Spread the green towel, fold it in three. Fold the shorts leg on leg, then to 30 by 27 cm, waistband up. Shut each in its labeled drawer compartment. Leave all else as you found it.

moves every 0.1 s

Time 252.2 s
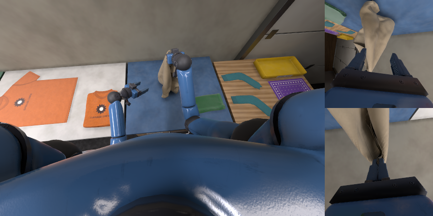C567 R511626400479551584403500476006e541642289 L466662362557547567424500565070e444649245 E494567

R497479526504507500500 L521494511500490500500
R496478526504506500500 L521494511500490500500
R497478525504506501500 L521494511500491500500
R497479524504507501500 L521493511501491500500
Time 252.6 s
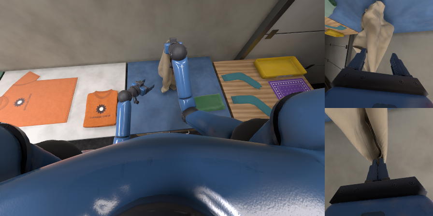C567 R509618411487547587401501485006e537637299 L475660367548547574416500554070e444649245 E494567

R497478525505507500500 L521494511501491500500
R497478525505506500500 L521494511500491500500
R497478524504506501500 L521494511500491500500
R497479523504507501500 L520494510500491500500
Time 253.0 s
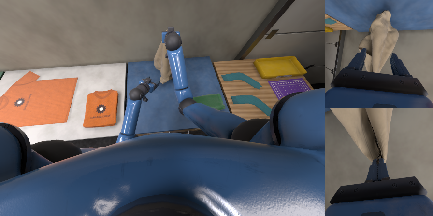C567 R508609422495541591400500495006e532630308 L484657372537547580409500542070e446649250 E494567

R498483519503506500500 L516495508500492500500
R499488513502503500500 L511496506500495500500
R499493506502501500500 L506498502500498500500
hold
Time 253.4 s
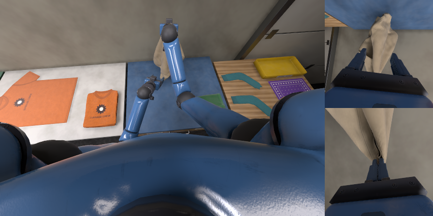C567 R507603430502538593400500502006e529625313 L491655376528547584405500532070e448649253 E494567

hold
hold
hold
hold
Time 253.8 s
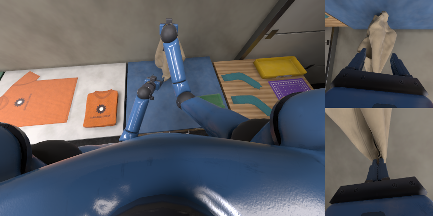C567 R507603430502538593400500502006e529625313 L491655376528547584405500532070e448649254 E494567

hold
hold
R500498499
R500498498 L500499498
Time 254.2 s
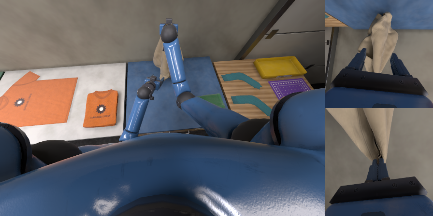C567 R507603430502538593400500502006e529625313 L491655376528547584405500532070e448649253 E494567

hold
hold
hold
hold
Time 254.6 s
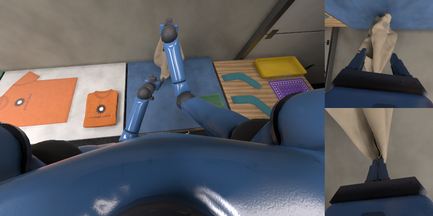C567 R507603430502538593400500502006e529625313 L491655375528547584405500532070e448649253 E494567

hold
hold
hold
hold
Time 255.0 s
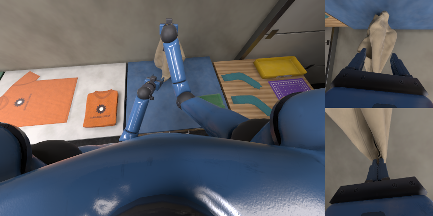C567 R507603430502538593400500502006e529625313 L491655375528547584405500532070e448649253 E494567

hold
hold
hold
hold
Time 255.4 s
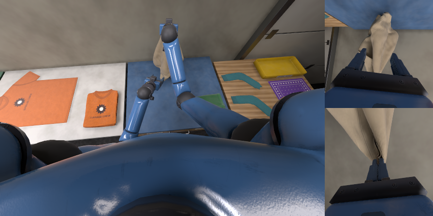C567 R507603430502538593400500502006e529625313 L491655375528547584405500532070e448649253 E494567

hold
hold
hold
hold
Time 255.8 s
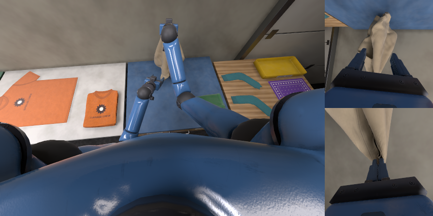C567 R507603430502538593400500502006e529625313 L491655375528547584405500532070e448649253 E494567

hold
hold
hold
hold
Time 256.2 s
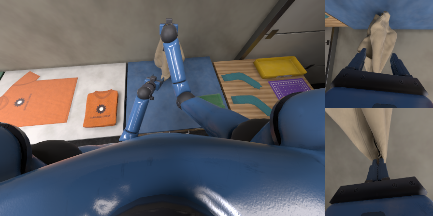C567 R507603430502538593400500502006e529625313 L491655375528547584405500532070e448649253 E494567

hold
hold
hold
hold
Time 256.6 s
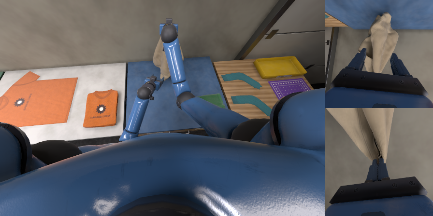C567 R507603430502538593400500502006e529625313 L491655375528547584405500532070e448649253 E494567

hold
hold
hold
hold
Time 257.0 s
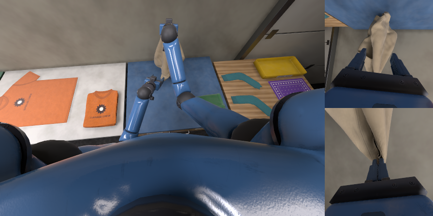C567 R507603430502538593400500502006e529625313 L491655375528547584405500532070e448649253 E494567

hold
hold
hold
hold
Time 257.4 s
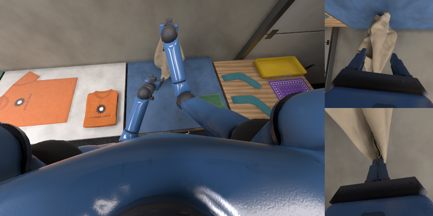C567 R507603430502538593400500502006e529625313 L491655375528547584405500532070e448649253 E494567

hold
hold
hold
hold
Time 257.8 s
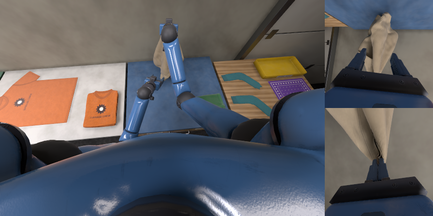C567 R507603430502538593400500502006e529625313 L491655375528547584405500532070e448649253 E494567

hold
hold
hold
hold
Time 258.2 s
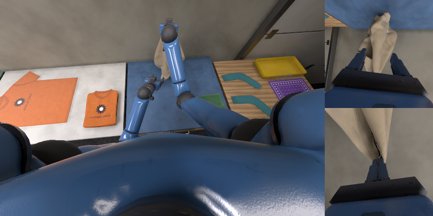C567 R507603430502538593400500502006e529625313 L491655375528547584405500532070e448649253 E494567

hold
hold
hold
hold
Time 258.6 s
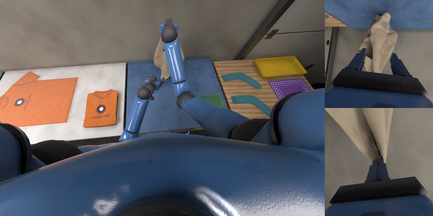C567 R507603430502538593400500502006e529625313 L491655375528547584405500532070e448649253 E494567

hold
hold
hold
L502506502499499500500
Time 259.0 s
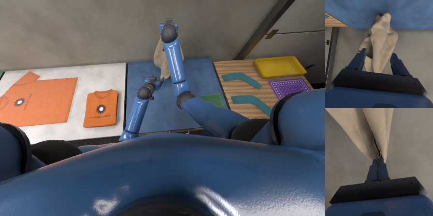C567 R507603430502538593400500502006e529625313 L491655375528547584405500532070e448649253 E494567

L503512504498498500500
L505519507497497501500
L506524509496496501500
L507526509496496501500
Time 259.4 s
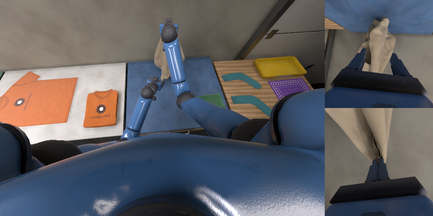C567 R507603430502538593400500502006e529625313 L492662378525550583404500529070e450648257 E494567

L506527509495496501500
L506526509495496501500
L506526509496497501500
L507526509496497501500
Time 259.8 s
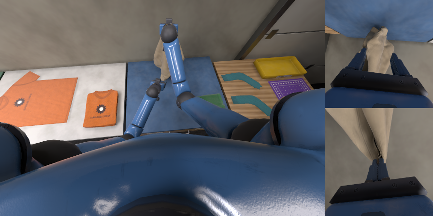C567 R507603430502538593400500502006e529625313 L496676383519557580403500523070e453647262 E494567

L507526509495496501500
L507525509495496501500
L506525509496496501500
L504521507497497501500
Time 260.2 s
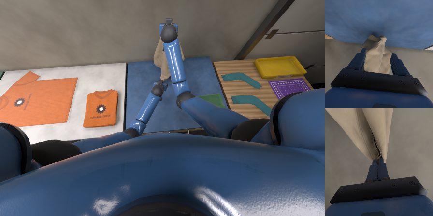C567 R507603430502538593400500502006e529625313 L498687388513563577401500516070e457644270 E494567

L503514504498498500500
L502506501498499500500
L501501500
hold
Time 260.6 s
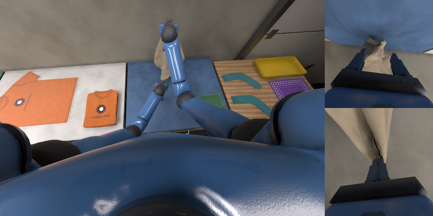C567 R507603430502538593400500502006e529625313 L499691389511565576401500515070e459643273 E494567

hold
hold
hold
hold
hold
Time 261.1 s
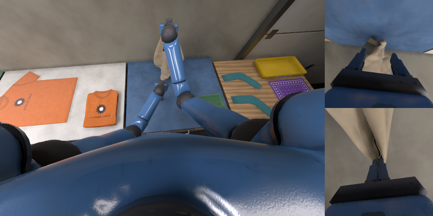C567 R507603430502538593400500502006e529625313 L499691389511565575401500515070e459643273 E494567

hold
hold
hold
hold
hold
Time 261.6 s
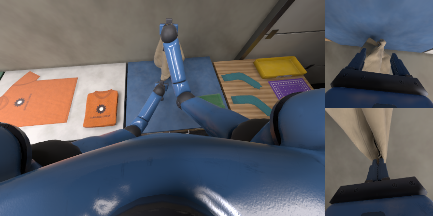C567 R507603430502538593400500502006e529625313 L499691389511565575401500515070e459643273 E494567

R499497498 L493499495500501500500
R499496496500501500500 L486497490500502500500
R497494492 L479495485500504500500
R495492490501501500500 L473495481500505500500
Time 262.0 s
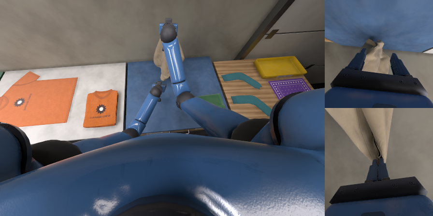C567 R506602428503538592400500503006e528625312 L494690385514565575402500518070e454645267 E494567

R494492489 L470495479500505500500
R494493488500501500500 L470495479500505500500
R493493488 L470495480500505501500
R492494488501501500500 L471496481500505501500
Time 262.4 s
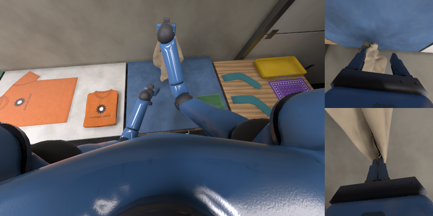C567 R504599424504538593400500504006e527625311 L482689377519565573403500525070e448648256 E494567

R491495487 L471496480499505500500
R490495486500501500500 L471496480499505500500
R489495485 L470496480500505500500
R488496484500501500500 L470496480500504500500
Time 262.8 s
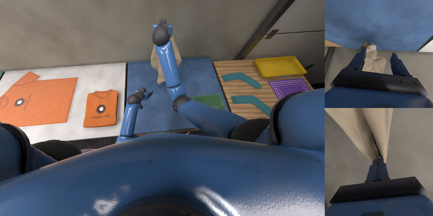C567 R499597418505538593400500505006e524626309 L467687367526566571406500534070e444649245 E494567

R488497484 L470496480500504501500
R489497484501501500500 L471496480499505501500
R488498483501502500500 L470496481499505501500
R487498482500502500500 L470497481499505500500
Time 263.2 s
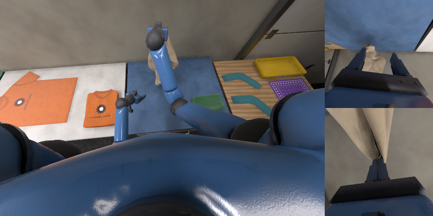C567 R495596411506537593400500507006e521628305 L456685359529567568408500540070e445649238 E494567

R486499481500502500500 L470497480499505500500
R484499480500502500500 L470497480500505501500
R482499479499502501500 L470497481500506501500
R481499478499502501500 L470497481499506501500
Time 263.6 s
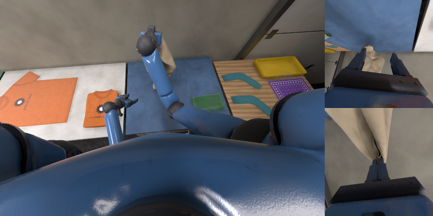C567 R487596402509539592401500510006e516628301 L440684349536567565413499548070e447649236 E494567

R480499477500503500500 L470497481499505501500
R479499476 L470497481499505501500
R477499475500502500500 L470497480499505500500
R476499474500502500500 L470497480499505500500
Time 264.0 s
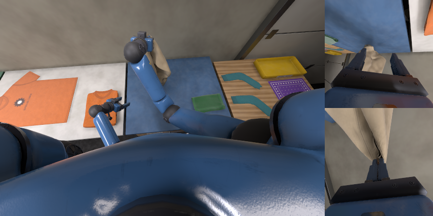C567 R477596391512539591401500514006e510628296 L427682340540568561417499555070e447649238 E494567

R475498473500502500500 L469498481499505501500
R474499472500503500500 L469498481499505501500
R473499471 L470498481499505501500
R472499470499502500500 L470498481499506501500
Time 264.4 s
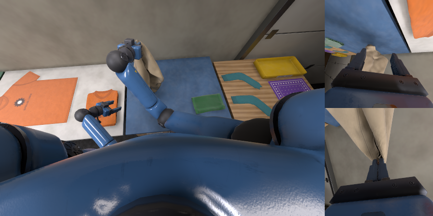C567 R466596379515539591401500517006e504627290 L413681331544569557422499562070e444649242 E494567

R471499470499502500500 L469498481499506501500
R471499470500502500500 L470498482498505500500
R477499475500502500500 L476498485499504500500
R483499482 L483499489499503501500
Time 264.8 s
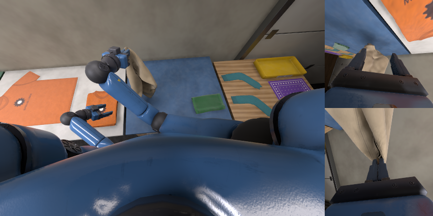C567 R455596367518540590402500520006e496624284 L402680324548570553426500568070e438649247 E494567

R492500491 L492499495
L499499499
hold
hold
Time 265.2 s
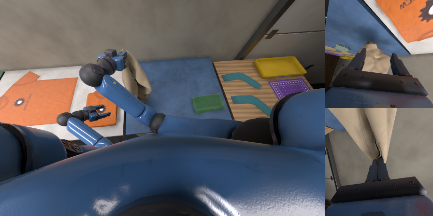C567 R451596364519541590402500520006e495624283 L398680322549571551428500569070e436649248 E494567

hold
hold
hold
hold
